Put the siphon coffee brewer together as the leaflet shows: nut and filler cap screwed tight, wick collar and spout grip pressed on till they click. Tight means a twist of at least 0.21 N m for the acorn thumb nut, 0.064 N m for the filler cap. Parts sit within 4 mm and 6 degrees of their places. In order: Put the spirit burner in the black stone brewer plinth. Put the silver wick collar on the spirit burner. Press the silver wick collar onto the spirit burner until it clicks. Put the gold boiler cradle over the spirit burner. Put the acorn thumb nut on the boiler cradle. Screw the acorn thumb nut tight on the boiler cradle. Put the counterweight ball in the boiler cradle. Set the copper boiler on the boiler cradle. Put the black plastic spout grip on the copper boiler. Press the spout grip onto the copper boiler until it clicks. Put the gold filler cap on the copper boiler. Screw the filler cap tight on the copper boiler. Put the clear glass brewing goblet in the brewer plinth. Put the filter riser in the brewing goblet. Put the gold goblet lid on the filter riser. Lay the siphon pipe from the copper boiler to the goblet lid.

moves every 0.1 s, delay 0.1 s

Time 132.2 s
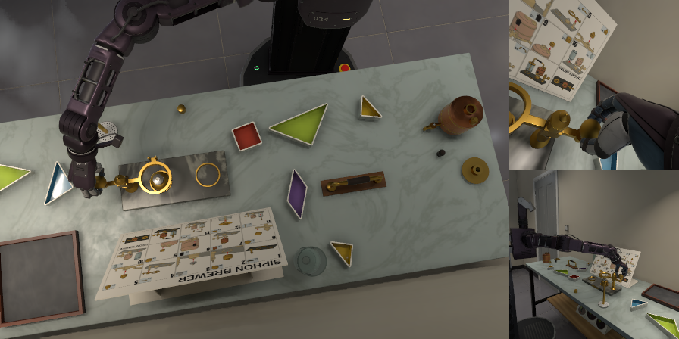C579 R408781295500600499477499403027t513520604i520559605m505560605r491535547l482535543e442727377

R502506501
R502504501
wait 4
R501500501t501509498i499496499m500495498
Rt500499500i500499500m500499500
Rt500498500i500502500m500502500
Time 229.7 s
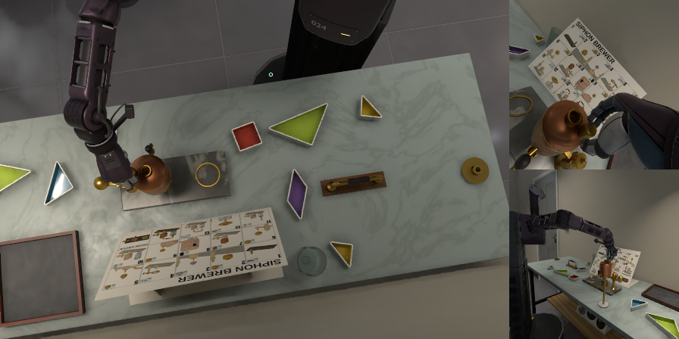C579 R433758298500600501542501409027t512519604i520559606m505559605r492534554l482534548e441695379

R502500499500456500500
R502500500500470500500
hold
hold
hold
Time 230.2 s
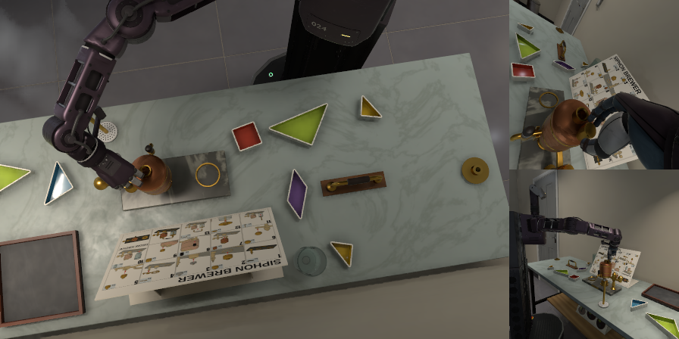C579 R433758297500600500581500441027t512520604i520559606m505559605r491533555l482533550e446703365

hold
hold
Rt500504500i500494500m500495500
hold
Rt500504500i500494500m500495500
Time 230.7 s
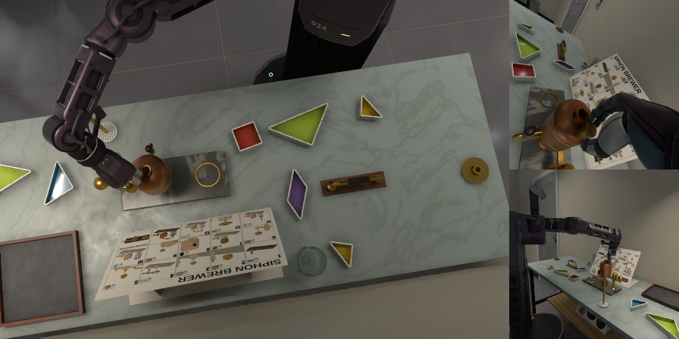C579 R433758298500600500581500441023t512521604i520556606m505557605r491533555l482533550e446703365

Rt500504500i500498499m500496500
Rt501505499i499495499m500497499
Rt503524491i498486495m500489495r500501498l501500499
Rt505538480i497478491m499482490r500500497l501500498
Rt504531485i497482492m499486492
R502499501500508500500t504527488i495483494m500488495r500500498l501500498
R502499500500525501500t506522491i492485495m503494498r500500498l501500498
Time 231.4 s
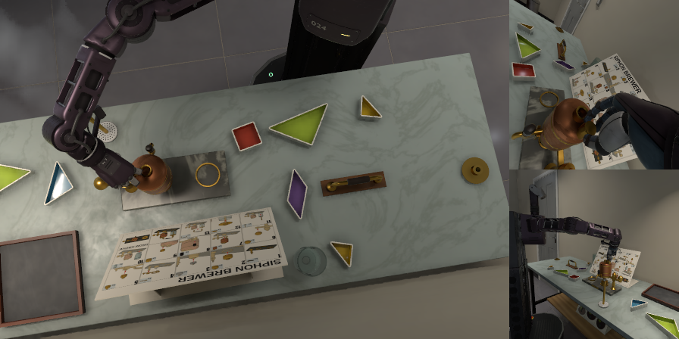C579 R433758298500600500581500441010t510528603i525552605m502548603r491534553l482533548e446703365

R502499501500539501500t505520492i495483494m502495498r500500498e486482538
R503499502500544500500t503518493i496484494m502497499r500500498l500500498
R503500501500544500500t501513495i497486495m501500500r500500498l500500498e493485528
R504500500499539500500t500509497i497488496m501503501r500500498
R504500498499534499500t500506499i497491498m501504502e505470503
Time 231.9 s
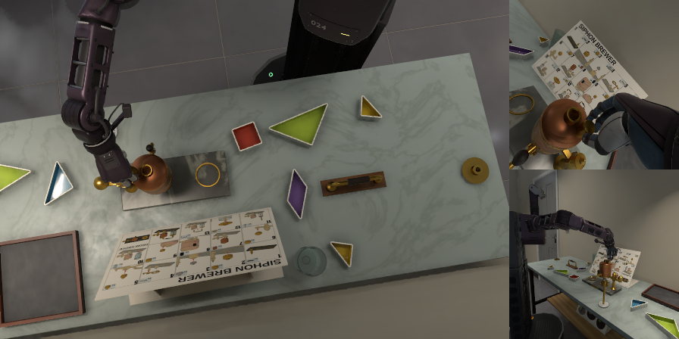C579 R433758298499600501530501405012t513527604i522555606m505548603r492533550l482533545e441695380

R502499499499523499500t501504499i499496499m500501500e507471494
R501499500500511500500t502501500i501502500m500498499r500500501l500500501
Rt503500500i501504500m499499499
Rt503498499i500506500m500502499
Rt502495500i499506500m500506500r500500502l500500501
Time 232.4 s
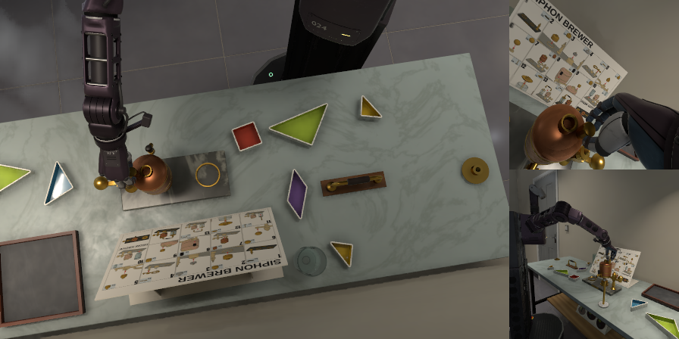C579 R433758297500600500496500400017t511524604i522555606m505551604r492533550l482533545e443686380

Ri499503500m501508501l501499502
hold
R501499500500499500500t500499500i499499499r500500502l501499502
R502500500500488501500m500501501
R502500501501473501500r500500502
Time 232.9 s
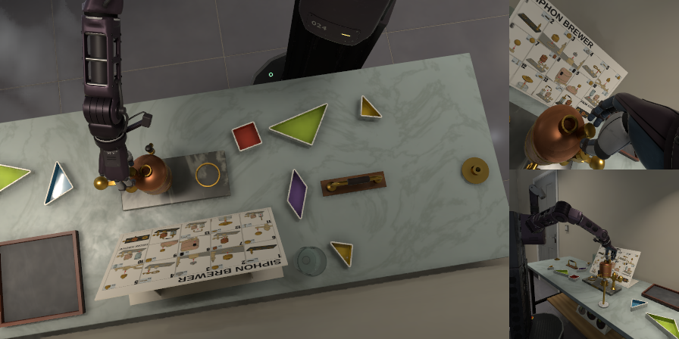C579 R433758297500600500497500400028t513519604i520560606m505559605r492533552l482532548e443686380

R501500502500462500500l500500501
R501499501499457499500
R502499500499454500500r500501501l500501501
R502499500500454500500
R502500500500465500500r500501501
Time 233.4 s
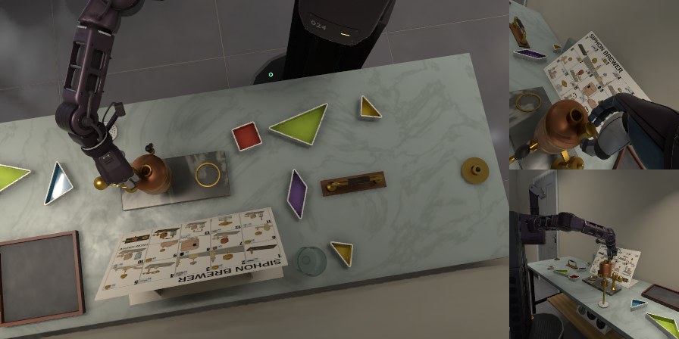C579 R433758298500600500558500419028t513519604i520559605m505559605r492533554l482532549e442699374

R502500500500481500500l500500501
hold
hold
Rt500504501i500496501m500495500
hold
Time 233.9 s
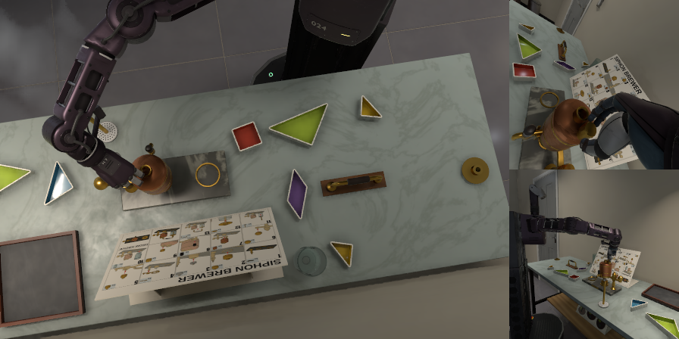C579 R433758298500600500581500442028t513519604i520559605m505559605r492534555l482532550e446703364

Ri500495500m500495500
Rt500505500i500495500m500497500
Rt501512497i499493498m500494498r500500499l500500499
Rt503529487i498485494m499486493r500500498l500500498
Rt505539477i497479490m499481489l501500498
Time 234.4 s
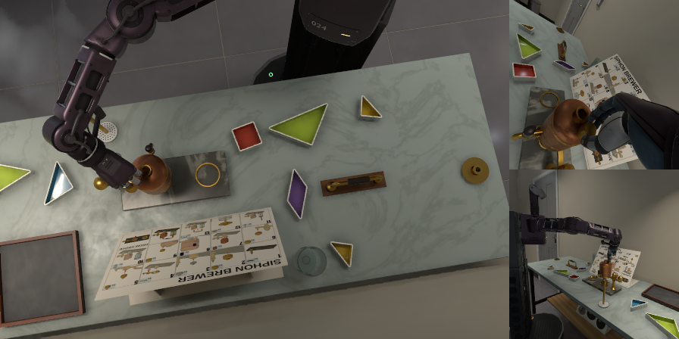C579 R433758298500600500581500441017t513525605i520554606m505553605r492534555l482532550e446703364

Rt504533482i497481492m499484491r500500498l501500498
R502498500500510500500t504532483m500484492r500500498l501501498
R502498500500527501500t504530485i496481493m501485493r500500498
R502499501500541501500t504528488i498483494m502488495r500500498l500500498
R502499502499545500500t503524490i498485495m500489496r500500498l500500498
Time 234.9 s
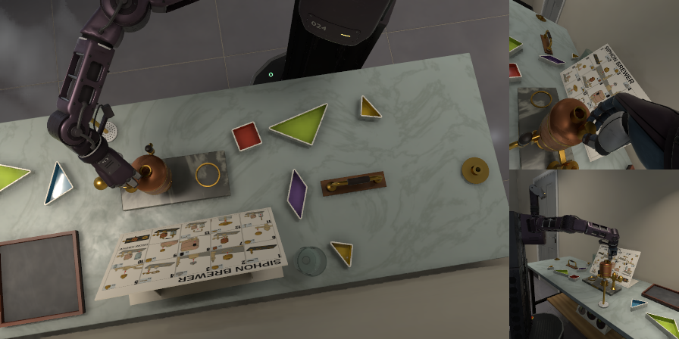C579 R433758297499600501564501423014t513526604i520554605m505551604r492534552l483533547e444701370

R502499501499543500500t502519493i498488496m499492497r500500498
R502499500500538500500t502514496i498491498m500494498r500500498l500500498
R502499499500534500500t502509497i498494498m501497498e505470501
R500499499500522499500t501505499i499498499m500498499l500500499e507473495
R500499500500509499500t501501500i500502500m499500500r500500501l500500501
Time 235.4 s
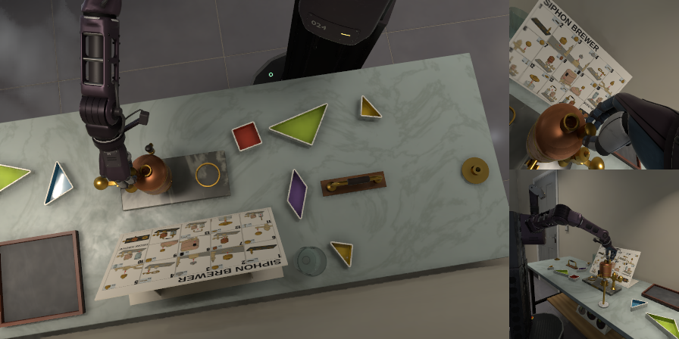C579 R433758298500600500501500400016t511524604i521553605m505552605r492534549l482533544e442689381

Rt502499500i501504500m499502500
Rt502497499i500505500m499505500
Rt502495499i500506500m500507500r500500502l500500501
Rt501496500i499503500m501505500l500499502
hold
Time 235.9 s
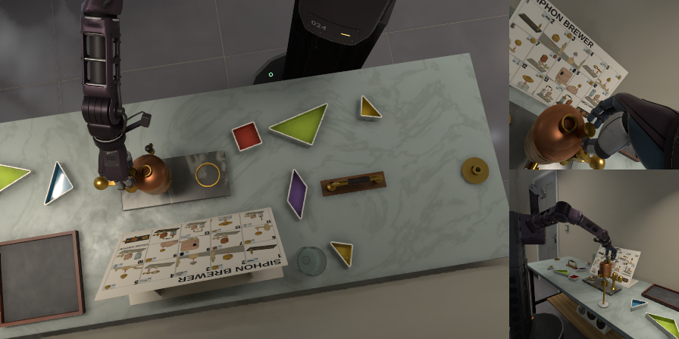C579 R433758297501600501497501400026t512520604i521559605m504558605r492534551l482533546e443686380

Rt500500501r500500502l501499502
hold
Rt500501500l500500501
Rr499500502l500500501
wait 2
Rr500500501l500501501
hold
R502499501
R504499501499495501500l500500501
R505499501499480501500e493524508
